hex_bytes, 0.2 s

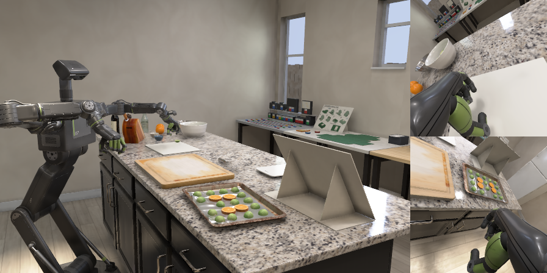R -398 357 1496, -1 100 -1, 97 1 -24, 29, tips 16 16 107, 16 78 108, 6 44 74, -10 40 66, -21 39 59. L -217 440 2418, 0 100 -1, -59 -1 -81, 30, tips 16 -16 107, 16 -77 108, 6 -43 74, -10 -41 66, -22 -39 60. Base. Camera 534, 0 18 98, 100 0 0

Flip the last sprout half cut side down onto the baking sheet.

800800800800800800B1E8008008008008008008008008008008008008008008006EF5FE87C7FD7FF645B10800800800800800800800800800800800800800800800800800800
